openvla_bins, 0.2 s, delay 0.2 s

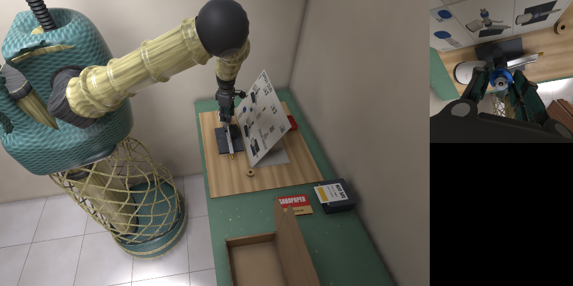R 59 -133 1184, 6 64 76, -36 73 -58, 42. Base. Camera 1014, -6 -64 -76

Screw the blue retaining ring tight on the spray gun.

128 129 128 133 181 191 74 128 128 128
